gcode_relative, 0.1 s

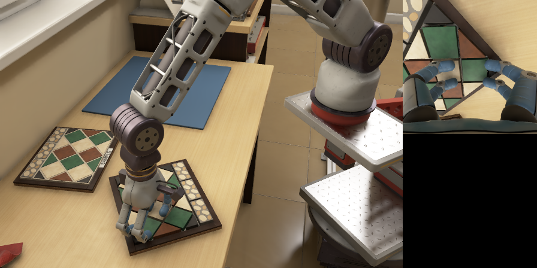R 926 88 18, 0 0 -100, 79 62 0, 48, tips 19 -32 130, 18 32 131, -18 32 130, -18 -31 130. Base. Camera 1085 645 670, -37 -72 -59, -89 46 0

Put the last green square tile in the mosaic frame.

G91 G1 X0.1 Y0.1 Z6.2 A0.0 B0.0 C0.0 S47.4
